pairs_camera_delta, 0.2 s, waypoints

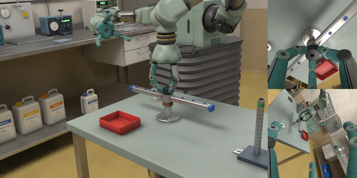R -95 -248 1341, 38 34 -86, -84 -26 -47, 142, tips 0 -82 147, 71 41 147, -71 41 147. L 111 -3 991, 6 95 31, 45 25 -85, 25, tips 0 20 146, 17 -10 146, -18 -10 146. Camera 421, -5 -95 -31

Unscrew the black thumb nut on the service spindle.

R: position x=+0 y=+0 z=+0 rotation rx=+0.0 ry=+0.0 rz=+0.1 | L: position x=+0 y=-1 z=+0 rotation rx=-1.7 ry=-30.3 rz=-10.0 grip=-15 thumb thumb_x=+0 thumb_y=-18 thumb_z=-9 index index_x=-22 index_y=+12 index_z=-14 middle middle_x=+23 middle_y=+13 middle_z=-14
